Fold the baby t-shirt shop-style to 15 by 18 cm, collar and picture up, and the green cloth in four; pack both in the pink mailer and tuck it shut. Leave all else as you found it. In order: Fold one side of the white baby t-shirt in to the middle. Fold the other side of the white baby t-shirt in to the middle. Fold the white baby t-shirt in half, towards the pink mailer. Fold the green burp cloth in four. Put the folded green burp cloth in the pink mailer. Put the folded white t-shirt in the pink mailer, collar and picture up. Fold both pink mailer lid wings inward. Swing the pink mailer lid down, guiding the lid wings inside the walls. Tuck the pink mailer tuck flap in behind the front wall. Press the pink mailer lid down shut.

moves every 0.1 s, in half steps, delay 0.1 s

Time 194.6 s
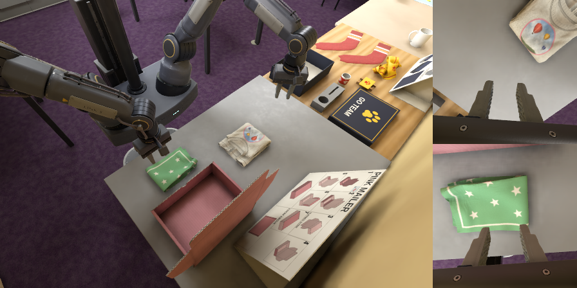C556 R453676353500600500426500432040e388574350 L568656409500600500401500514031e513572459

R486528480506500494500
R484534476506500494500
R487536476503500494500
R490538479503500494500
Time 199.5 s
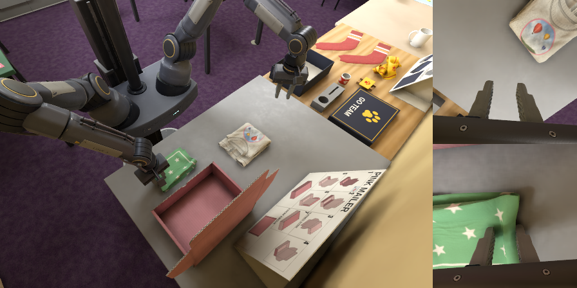C556 R450706345506600506427509433028e394588335 L568656409500600500401500514031e513572459

R501500504
R501500504500500500495
R501500504
R501500504500500500496
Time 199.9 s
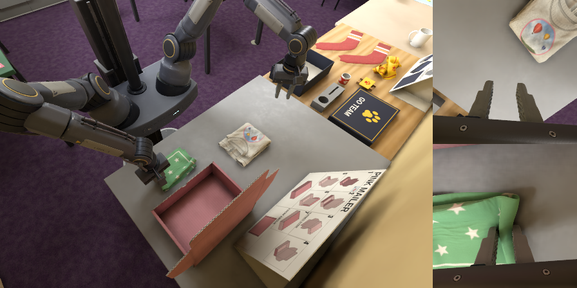C556 R450706346506600506427509433019e395588335 L568656409500600500401500514031e513572459

R501500504
R503502506499500499495
R504502504
R504502504500500500494
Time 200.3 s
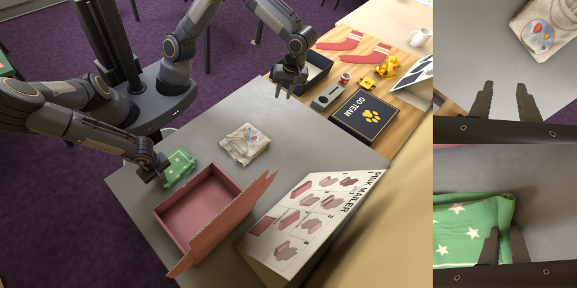C556 R451705346506600506426509433014e396588335 L568656409500600500401500514031e513572459

hold
R501502504
R501502504
R503502506500500500494
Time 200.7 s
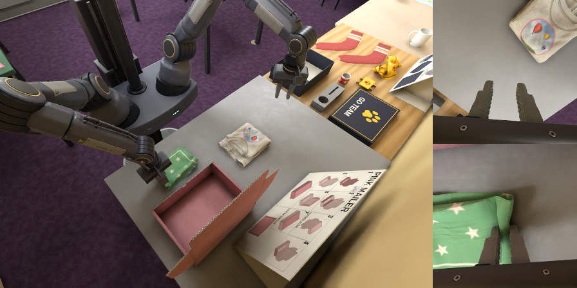C556 R452705347507600506426509433012e396588335 L568656409500600500401500514031e513572459

hold
hold
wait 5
R500496503
R500490503501500499500
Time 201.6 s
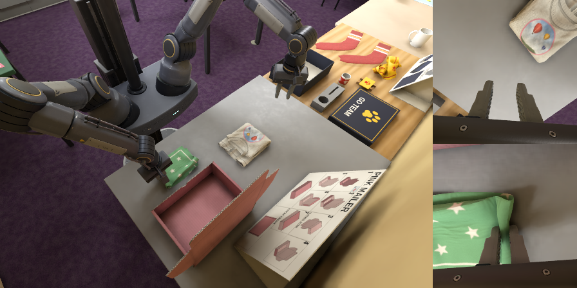C556 R452705347507600506426509433012e397588335 L568656409500600500401500514031e513572459

R501478504503500497500
R501468504
R501460504501500499500
R503458506503500497500
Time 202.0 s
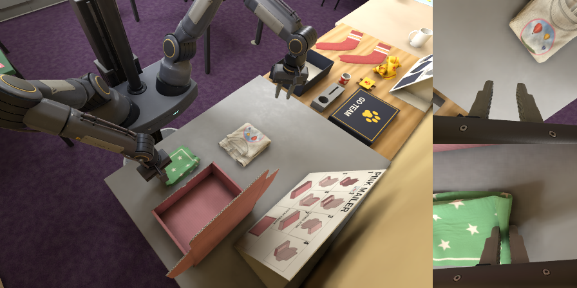C556 R453702348508599507427511433011e394586337 L568656409500600500401500514031e513572459

R504460504
R503464503
R501472504501500499500
R500480503501500496500
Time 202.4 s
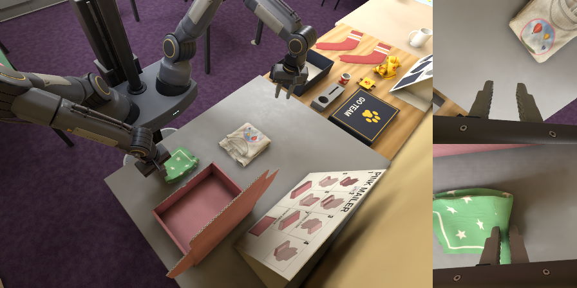C556 R453694348509599508427512433011e390583340 L568656409500600500401500514031e513572459

R499490501
hold
hold
hold
R503492503501500499500
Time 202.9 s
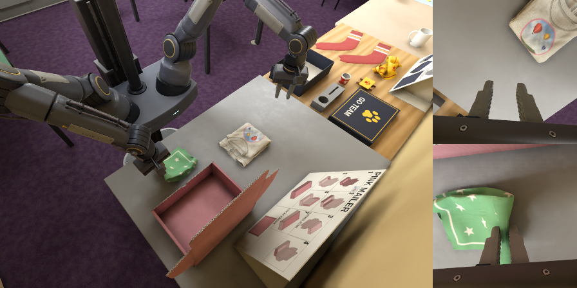C556 R454691349511599509427514433011e388581341 L568656409500600500401500514031e513572459

R506484506504500496500e487504496
R509474508506500494500
R513464513506500494500
R519454515506500494500
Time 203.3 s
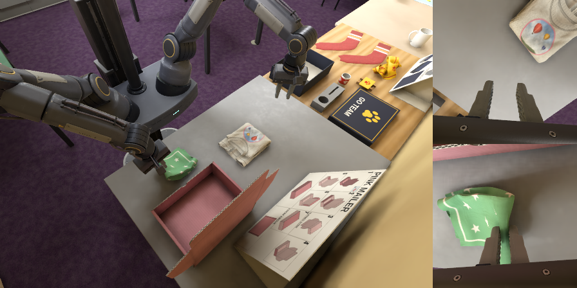C556 R455687350513598512427518434011e386581341 L568656409500600500401500514031e513572459

R521448515506500494500
R523444514506500494500
R521444512506500494500
R520444514506500494500
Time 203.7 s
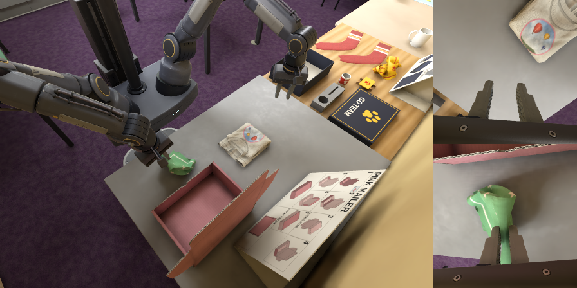C556 R460677352517597516428523434011e384578345 L568656409500600501401500514031e513572459

R520446511506500494500
R517450508504500496500
R517450503504500496500
R518448501e494498506
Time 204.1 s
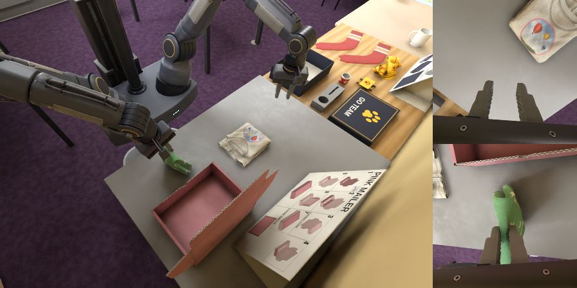C556 R464666354521596519429528435011e382576349 L568656409500600501401500514031e513572459

R521446498503500497500
R523444494503500497500
R523446494503500497500
R523452491501500496500
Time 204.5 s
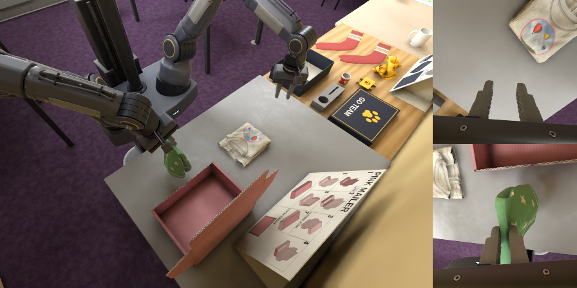C556 R468655353523595521430531436011e381575350 L568656409500600500401500514031e513572459

R525458488501500496500
R525466486503500497500
R525474486503500497500
R527484484
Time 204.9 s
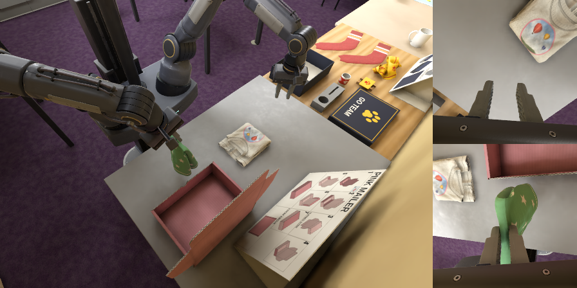C556 R474647351524594523430533436011e383575349 L568656409500600500401500514031e513572459

R531488480
R535490475500500500495
R535492473500500500495
R538494467499500499495
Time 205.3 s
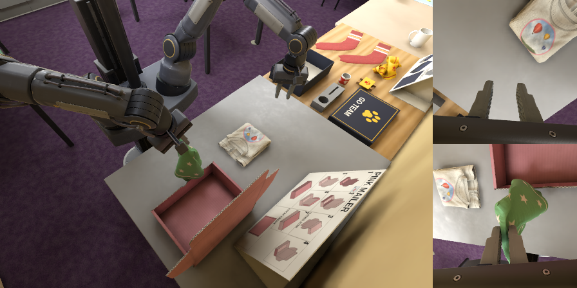C556 R481645346525594523431534437010e388578345 L568656409500600500401500514031e513572459

R539494466e538528470
R539494466
R539496466
R538496470500500500500
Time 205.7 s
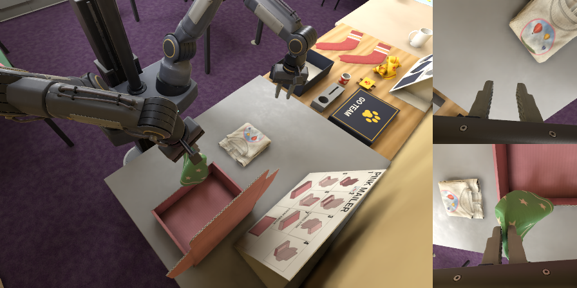C556 R489644339525594523431534436008e396583340 L568656409500600500401500514031e513572459

R535498470
R532498473
R532500473
R532502473
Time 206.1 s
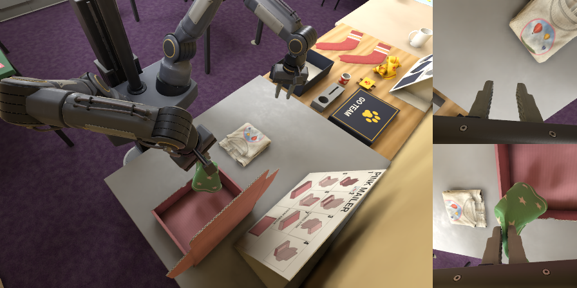C556 R497644333525594523431534436008e404588337 L568656409500600500401500514031e513572459

R532506473
R531508474
R528510474
R527510478
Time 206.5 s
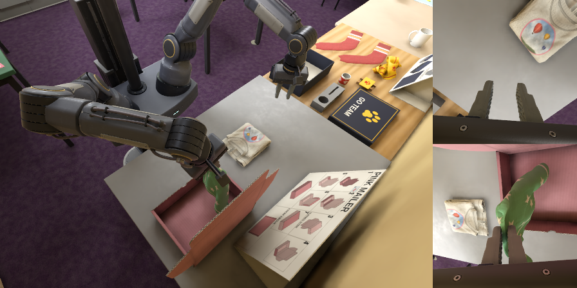C556 R503645327525594523431534436008e412592335 L568656409500600500401500514031e513572459

R521510481
R515512487
R510512493
R506518497
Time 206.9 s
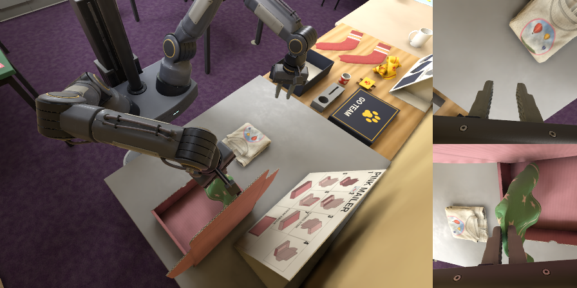C556 R508648323525594523431534436008e418596334 L568656409500600500401500514031e513572459

R501520501
R499528501
R499532501
R499538501e498520487
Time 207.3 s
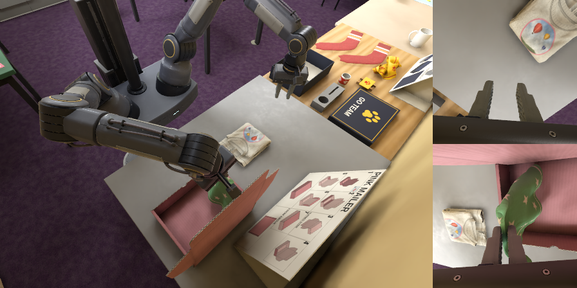C556 R509653323525594523431534436008e419597334 L568656409500600500401500514031e513572459

R500538503
R499534504
R499528501
R497522503
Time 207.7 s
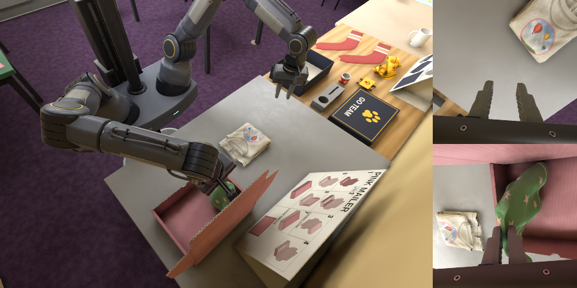C556 R509661323525594523431534436008e419600332 L568656409500600500401500514031e513572459

R499516501
hold
hold
hold
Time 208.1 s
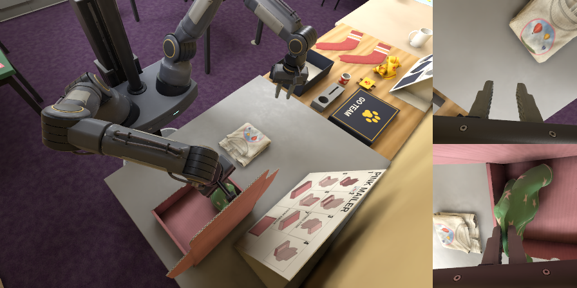C556 R509664323525594523431534436008e419602331 L568656409500600500401500514031e513572459

hold
hold
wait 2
R503500506501500499500
R507500510503500497500
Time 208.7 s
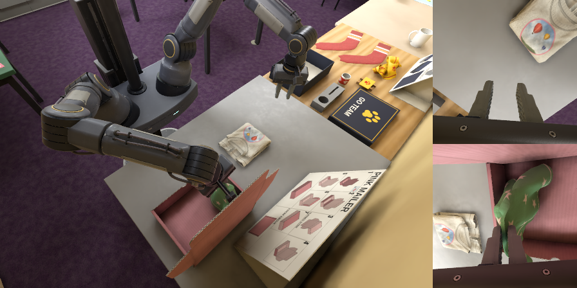C556 R509664323525594523431534436008e419602331 L568656409500600500401500514031e513572459

R514502517504500496500
R522504521504500496500
R524506524503500497500
R522506524501500496500
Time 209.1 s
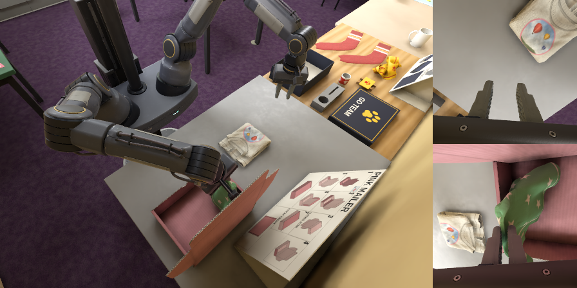C556 R512664326527593525432537437008e420603331 L568656409500600500401500514031e513572459

R516506518503500494500
R512506514
R504510507503500497500
R500512503
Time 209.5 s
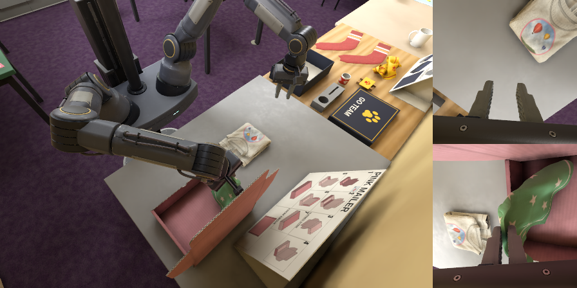C556 R516666330530592527433540438008e422604331 L568656409500600500401500514031e513572459

R497514500
R496514499
R496512499
R494510497
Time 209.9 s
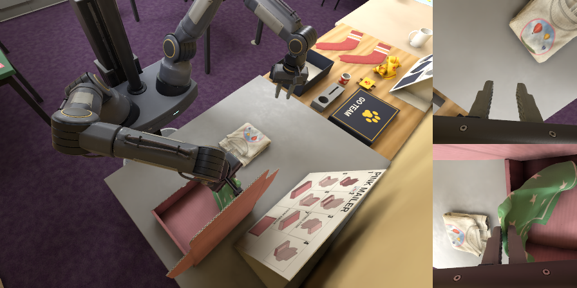C556 R516669330530591528433541438008e422605330 L568656409500600500401500514031e513572459

R491506494
R489502492501500499500
R486498489
R480498486501500499500
